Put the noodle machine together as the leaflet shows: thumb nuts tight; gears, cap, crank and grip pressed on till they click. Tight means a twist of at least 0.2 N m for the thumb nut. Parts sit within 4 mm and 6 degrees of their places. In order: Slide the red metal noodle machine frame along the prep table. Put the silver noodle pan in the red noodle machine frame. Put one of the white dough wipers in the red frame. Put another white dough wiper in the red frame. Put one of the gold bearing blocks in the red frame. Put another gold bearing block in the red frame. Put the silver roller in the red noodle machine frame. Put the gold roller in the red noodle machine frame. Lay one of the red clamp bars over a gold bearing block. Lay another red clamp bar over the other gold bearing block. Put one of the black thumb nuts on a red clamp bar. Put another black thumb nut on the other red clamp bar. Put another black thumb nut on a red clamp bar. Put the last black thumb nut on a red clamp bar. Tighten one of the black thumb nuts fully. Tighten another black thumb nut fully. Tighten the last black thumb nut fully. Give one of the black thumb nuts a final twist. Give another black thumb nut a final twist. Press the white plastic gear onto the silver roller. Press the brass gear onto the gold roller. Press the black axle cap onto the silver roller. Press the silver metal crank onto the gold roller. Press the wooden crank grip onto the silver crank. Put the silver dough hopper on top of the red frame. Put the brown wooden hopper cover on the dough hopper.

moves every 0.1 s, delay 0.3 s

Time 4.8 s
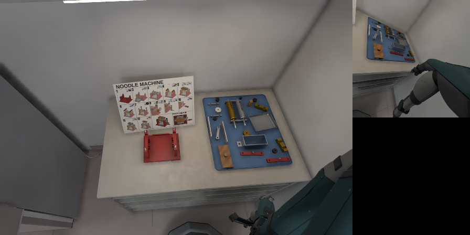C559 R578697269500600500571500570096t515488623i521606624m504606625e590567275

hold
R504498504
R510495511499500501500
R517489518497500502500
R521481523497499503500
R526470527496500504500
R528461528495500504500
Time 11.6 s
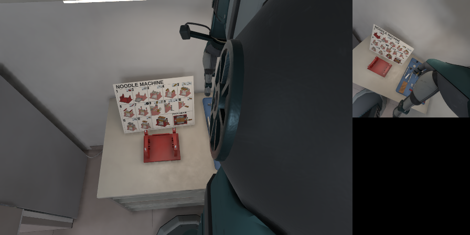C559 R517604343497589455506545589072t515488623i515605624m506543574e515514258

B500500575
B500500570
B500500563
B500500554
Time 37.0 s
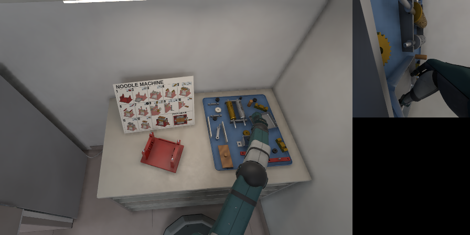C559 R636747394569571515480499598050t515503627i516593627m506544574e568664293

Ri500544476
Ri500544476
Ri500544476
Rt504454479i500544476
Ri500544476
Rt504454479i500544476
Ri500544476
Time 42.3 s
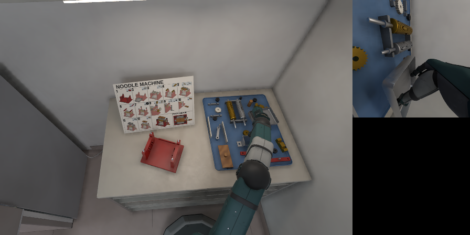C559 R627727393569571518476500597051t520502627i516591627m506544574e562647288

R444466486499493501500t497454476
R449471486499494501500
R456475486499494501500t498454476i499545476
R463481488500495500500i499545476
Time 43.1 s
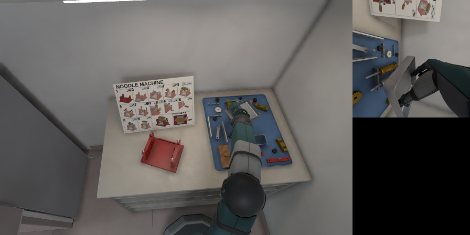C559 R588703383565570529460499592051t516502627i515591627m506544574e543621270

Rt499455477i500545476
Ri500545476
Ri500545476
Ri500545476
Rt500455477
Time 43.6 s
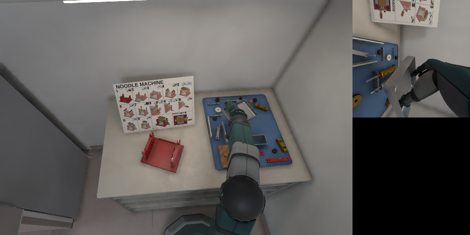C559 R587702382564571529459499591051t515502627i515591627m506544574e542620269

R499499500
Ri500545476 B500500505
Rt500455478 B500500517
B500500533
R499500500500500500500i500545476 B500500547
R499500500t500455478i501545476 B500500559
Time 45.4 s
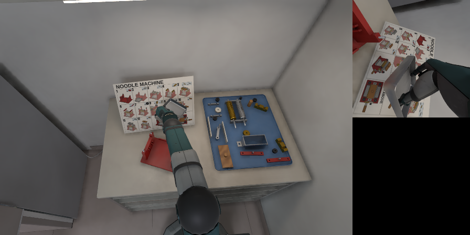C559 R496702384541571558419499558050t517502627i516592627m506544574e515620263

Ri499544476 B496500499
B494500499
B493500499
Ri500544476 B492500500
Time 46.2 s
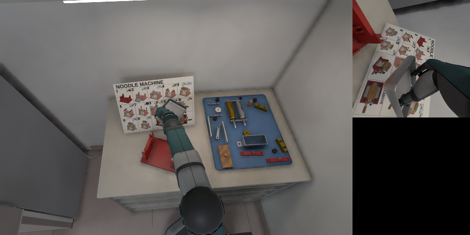C559 R500702384541571558419499558050t517503627i515592627m506544574e519620263

B489500500
Rt500458481 B489500500
B491500500
B491500500
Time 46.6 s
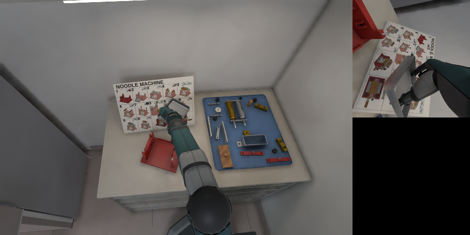C559 R505702384541571558419499558050t517503627i516592627m506544574e524620263

Rt500459482 B492500500
B493500500
B495500500
B497500501
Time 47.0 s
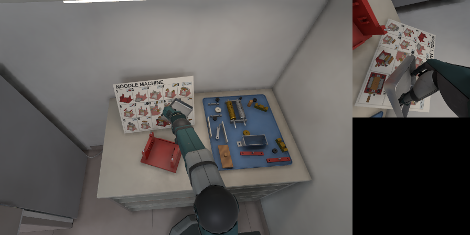C559 R509702384541571558419499558050t517503627i516592627m506544574e527620264

B498500501
Rt499459482i499544476 B495500500
Ri499544476 B483500500
Ri499544476 B470500500
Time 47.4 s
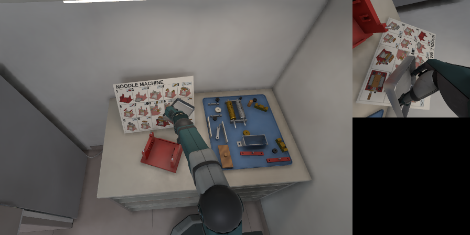C559 R510702384541571558419499558050t517503627i516592627m506544574e529620264

Ri499544476 B463500500
Rt498459482i499544476 B467500500
Ri499544476 B481500500
hold
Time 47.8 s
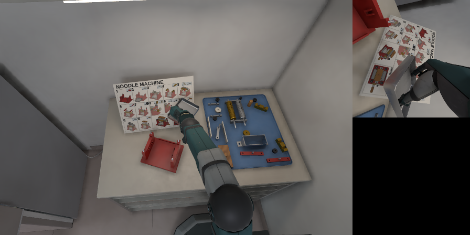C559 R521702385541571558419499558050t517503627i516592627m506544574e539620264

hold
Ri500544476
Ri500544476
Ri500544476
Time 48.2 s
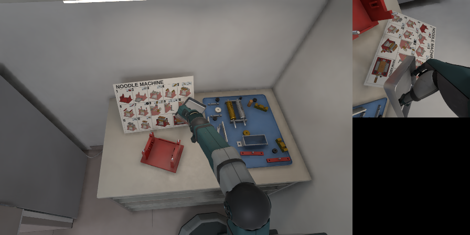C559 R524702385541571558419500558050t516503627i515593627m506544574e544620265

Rt499459482i500544476
Ri500543476
hold
hold
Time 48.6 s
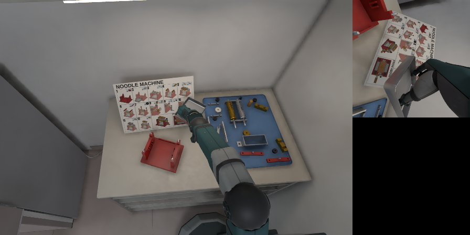C559 R525702385541571558419499558050t516503627i516593627m506544574e544620265

hold
R500489499
R499476499
R496463496499500501500
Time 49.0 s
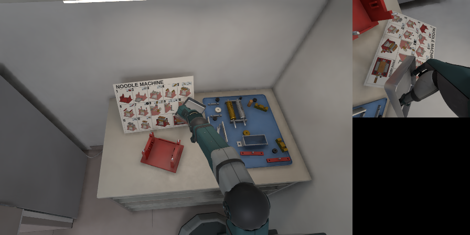C559 R525702385541571558419500558050t516503627i516593627m506544574e544620265

R492456493499500502500t500459482
R484450487498499503500
R477445480498498503500
R468448470497496503500
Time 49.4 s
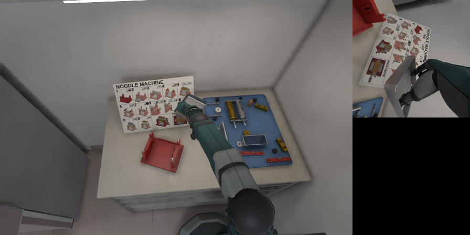C559 R523689384540572557419499558050t516503627i516593627m506544574e545616259

R461456462497495504500t500459482
R456469454497494504500
R455482449496493504500
R456498445496493504500t500458482
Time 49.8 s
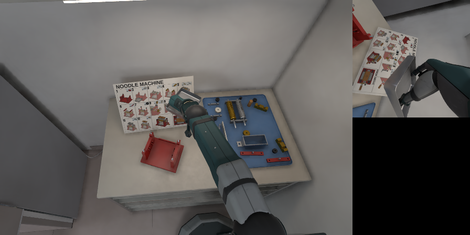C559 R511669372533575557416497554050t517503627i516593627m506544574e545610247

R458513443496492504500
R463529444496492503500t500458482i499543476
R469541448496493503500
R475552454497493502500
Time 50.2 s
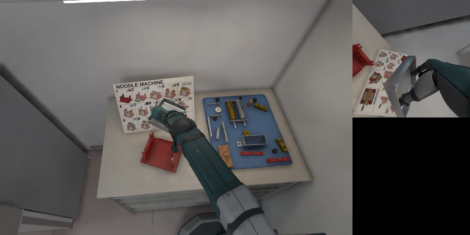C559 R493666350523579556411494545050t517504627i516593627m506544574e546607233

R479560460498493501500
R484566468499494500500t500456481
R488569475499495500500t500455481
R492570482
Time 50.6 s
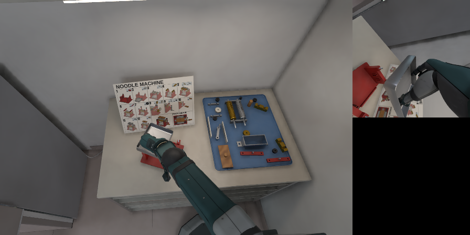C559 R483686332516582555407493536049t517505627i515594627m506544574e547606228

R495570487499498500500t500455480
R496564492
R497557496500499500500
R499548498
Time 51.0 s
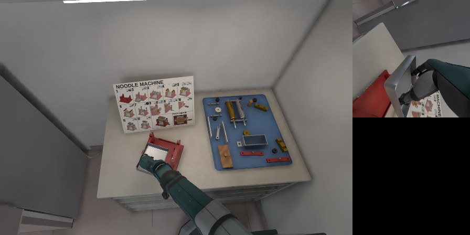C559 R480715324513582555405494532049t517505627i515594627m506544574e538609239

R500540498t500455480
R500530499i500542477
R499521499
R500511500t499455480
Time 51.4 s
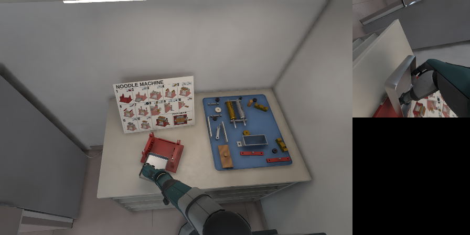C559 R479736323513582555405494531049t517505627i515594627m506544574e528617252

Rt499454480
Rt499454479
Rt499454479
hold
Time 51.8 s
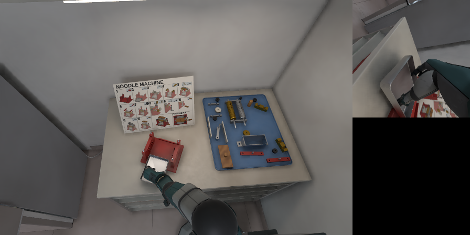C559 R479742323513582555405494531049t517505627i516594627m506544574e525620256

Rt499454479
hold
Rt499454478
hold
Rt500454479
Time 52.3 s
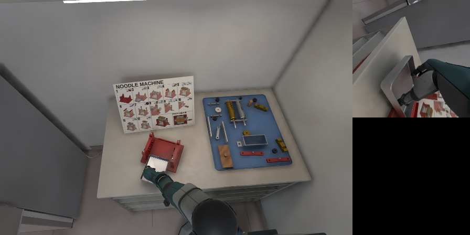C559 R479742323513582555405494531049t516504627i516594627m506544574e525620256

Rt501454479
R501499499498500499500i499542476
R502499501497501498500t501454479
R504499507499501498500
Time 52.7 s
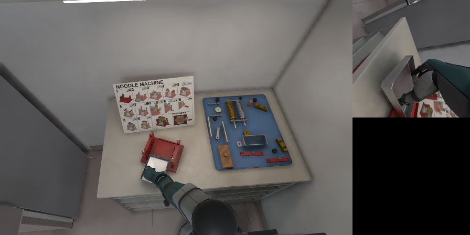C559 R479742323513582555405494531049t516504627i516594627m506544574e525620256

R505500515502501498500
R507501521503500498500
R508501525504501497500
R509500527504501497500
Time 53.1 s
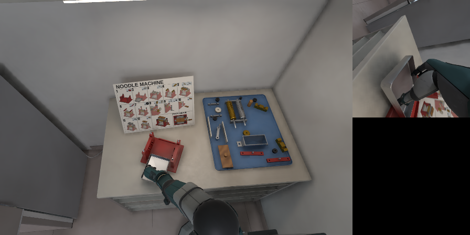C559 R481742326515583554405497532049t517504627i515594627m506544574e525620257

R509500527504501497500t500453479
R509500527504501497500
R508501524503500497500
R507500520503500498500
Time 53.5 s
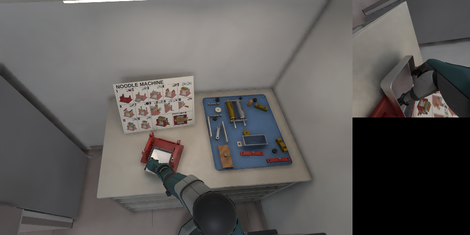C559 R484742338520578559406499533049t518505627i515594627m506544574e526623262

R505501515502500498500t499453479i500542477
R504504510t498452478
R502505506t498452478
Rt498453478
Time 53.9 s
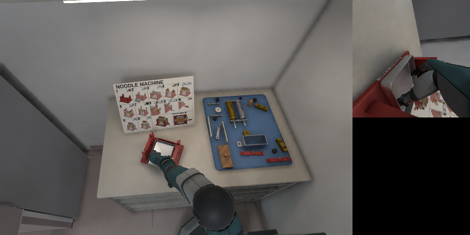C559 R487743345522576561406501533049t518505627i515594627m506544574e526625266

Rt498452477
Rt498452477
R500500500500500500500
hold
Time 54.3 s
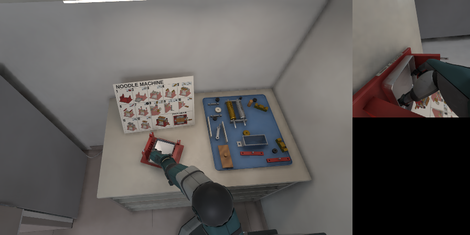C559 R487744347523576561406502533049t516504627i516594627m506544574e526626267

hold
Rt498452476
R501500500
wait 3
Rt499486496i499507497
Rt500496497i500497498
Rt500499497i500496498
Rt500503498
Rt500500499i500504500
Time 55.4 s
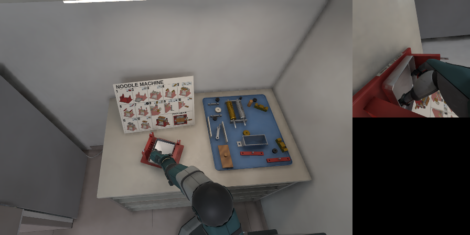C559 R487744347523576561406502533050t515503626i515592627m506544574e526626267

Rt500510500i500493500m500500498
Rt501516500i501485500m500500497
Rt501517499i501483499m500500497
Rt500494500i500505500m500500502
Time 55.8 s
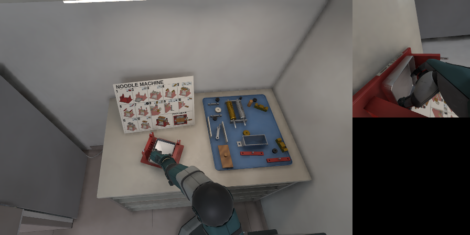C559 R487744347523576561406502533044t515507624i515588626m506544574e526626267

Ri499511500
hold
hold
R500498500
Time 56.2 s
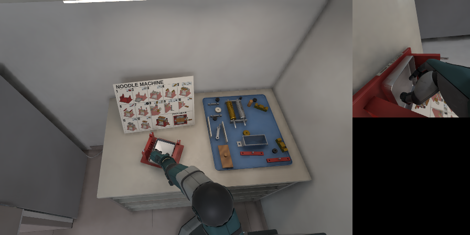C559 R487744347523576561406502533036t516512625i515583626m506544573e526626267

R500490500
R501481500
R501469500
R501460502
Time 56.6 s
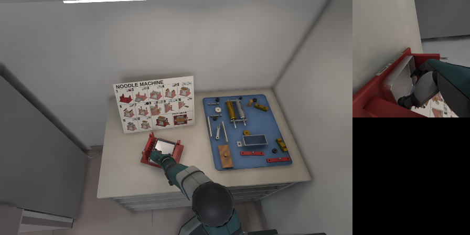C559 R487742347523576561406502533043t515507624i515586626m506544574e526626266

R503450506500501500500
R507444512500502500500
R514442522500504500500
R521448532500506500500
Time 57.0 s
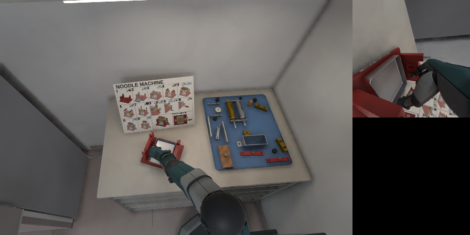C559 R488727348523576561406502534043t515507624i515586626m506544574e532618257

R530466543500509500500
R537489549500510500500
R536516546500509500500
R532536537500507500500
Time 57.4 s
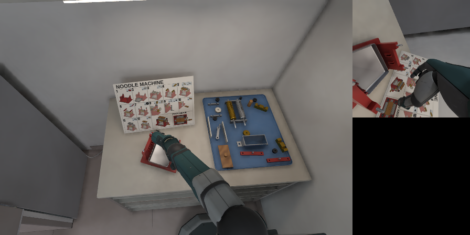C559 R496706360528576559409502542043t515507624i515586626m506544574e538614253

R523546524501505500500
R515547514501503500500
R508541507
R504533503
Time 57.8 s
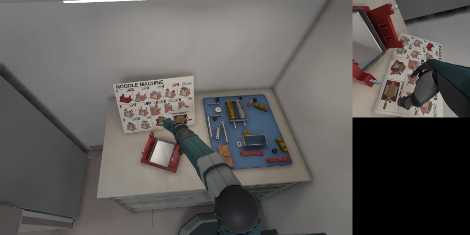C559 R508718375535576555414502551043t515507624i515586626m506544574e538622267

R502520501
hold
R500501499500500500500
hold
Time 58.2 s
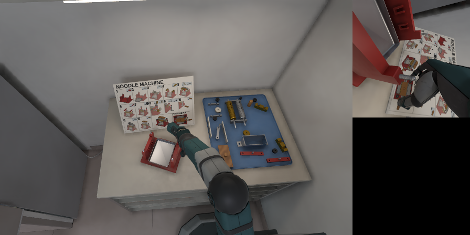C559 R511732377536575555415502553043t515507624i515586626m506544574e537628274

hold
hold
B496500500
B484500500
B469500500
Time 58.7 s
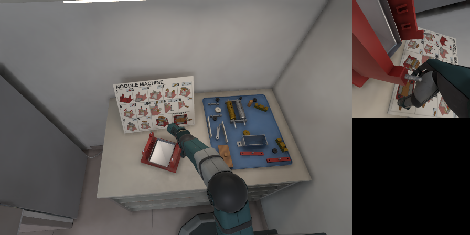C559 R511732377536576555415502553043t515507624i515586626m506544574e536629274

B462500500
B467500500
B482500500
hold
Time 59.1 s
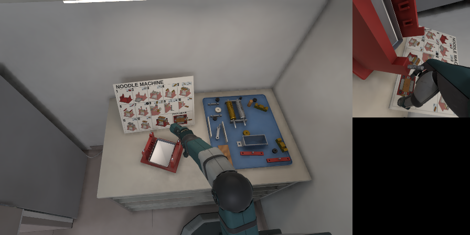C559 R522732378536576555415502553043t515507624i515586626m506544574e547629275

hold
hold
hold
hold
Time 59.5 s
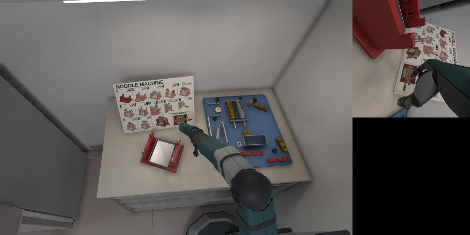C559 R525732378536576555415502553043t515507624i515586626m506544574e551629275

hold
R505497505491513511500t500510500i500492500
R510495510482526523500t500512500i500489500
R515493513479534527500t500512500i500490500
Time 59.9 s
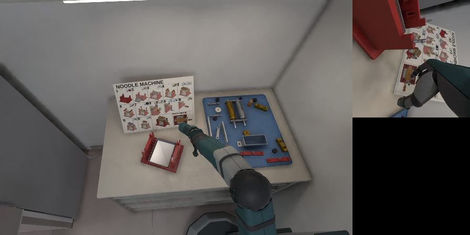C559 R525732378536576555415502553043t515507624i515586626m506544574e551629275

R518494513479536526500t500510500i500488500
R521494514480538525500t500509500i500487500
R523495514481540523500t500509500i500493500
R525496513482541522500t500502500i500496500
